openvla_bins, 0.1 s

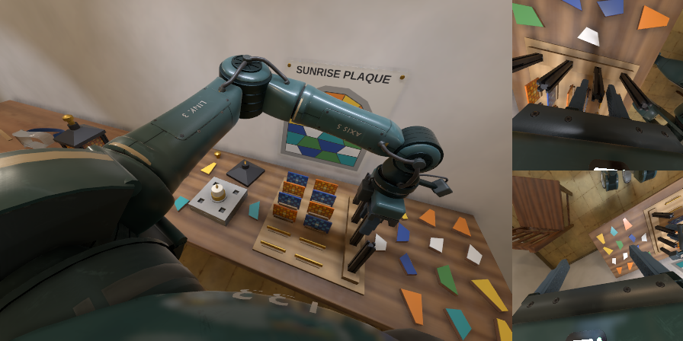R 452 98 79, 0 74 68, -78 -43 46, 110. L 257 121 459, 0 74 67, -38 62 -69, 34. Base. Head 39 42. Camera 519, 0 -74 -68

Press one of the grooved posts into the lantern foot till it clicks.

128 128 128 128 128 128 255 127 133 132 128 128 128 79 128 128 128 128 128
